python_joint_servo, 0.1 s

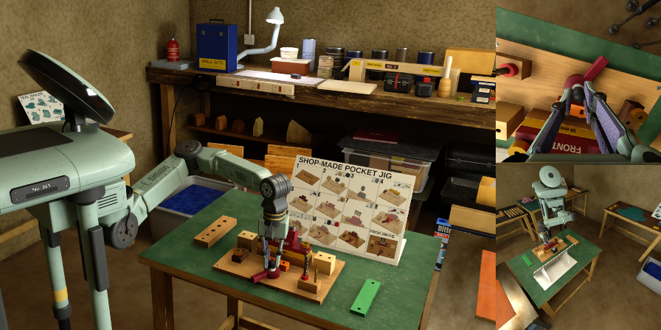R joints -18 107 85 108 72 89 56, 589 -290 903, 0 0 -100, -54 84 0, 19. Torso joints 618. Base. Camera -328 -1102 1691, 66 66 -36, 72 -70 2
arm.servo_j([-0.308, 1.863, 1.485, 1.890, 1.264, 1.559, 0.982])
arm.gripper.move(0.019)
torso.move(0.618)
base.move(0.000, 0.000, 0.000)

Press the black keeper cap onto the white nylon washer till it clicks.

arm.servo_j([-0.305, 1.849, 1.505, 1.893, 1.281, 1.545, 0.981])
arm.gripper.move(0.000)
